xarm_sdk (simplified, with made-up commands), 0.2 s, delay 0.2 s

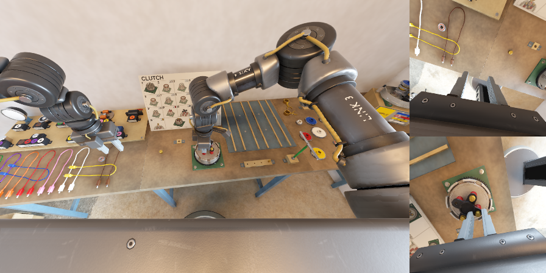R 437 3 113, 0 0 -100, -100 -1 0, 19. L 386 345 194, 0 0 -100, 22 -98 0, 43. Base. Head 0 54. Camera 123 0 638, 58 0 -81, 0 -100 0
right.set_servo_cartesian([437.2, 3.3, 112.9, -179.9, 0.1, -89.5])
right.set_gripper_position(144)
left.set_servo_cartesian([385.5, 345.2, 193.6, 180.0, -0.1, 12.7])
left.set_gripper_position(331)
base.move(0.0, 0.0, 0.0)
head.move(-0.1, 54.3)

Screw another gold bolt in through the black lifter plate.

right.set_servo_cartesian([437.8, 3.2, 112.8, -180.0, -0.1, -33.4])
left.set_servo_cartesian([385.6, 345.2, 193.6, 180.0, -0.1, 12.7])
base.move(0.1, 0.0, 0.0)
